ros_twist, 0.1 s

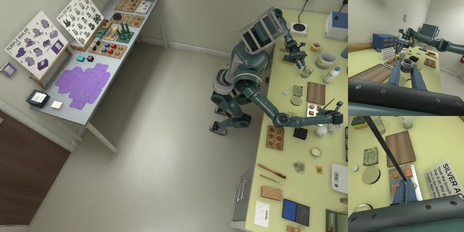R 589 -185 884, 1 69 -72, 100 -1 1, 5. L 401 85 975, 43 -90 -6, -90 -43 0, 24. Base. Camera -56 -1132 2184, -22 42 -88, 94 32 -8

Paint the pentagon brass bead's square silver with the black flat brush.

right_twist: {linear: {x: 0.034, y: -0.001, z: 0.009}, angular: {x: 0.00, y: 0.00, z: 0.00}}
right_gripper: {position: 0.000}
left_twist: {linear: {x: 0.000, y: 0.000, z: 0.000}, angular: {x: 0.00, y: 0.00, z: 0.00}}
left_gripper: {position: 0.000}
cmd_vel: {linear: {x: 0.000, y: 0.000}, angular: {z: 0.00}}
